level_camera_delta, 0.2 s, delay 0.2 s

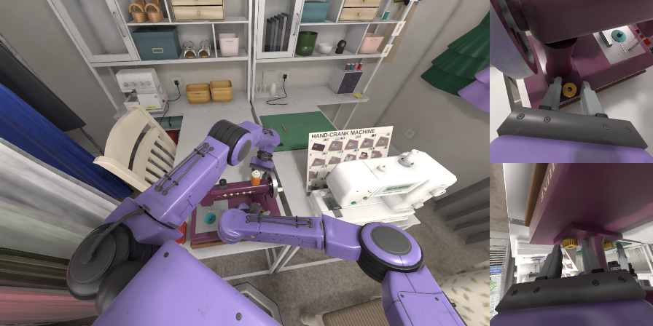R 66 594 292, 48 68 55, -76 0 65, 37. L 48 595 409, -26 71 -66, -93 0 37, 37. Base. Camera 719, 0 74 68, 100 0 0

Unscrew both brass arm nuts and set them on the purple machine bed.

R499500496500486500463 L501501500500486500463 B500500500
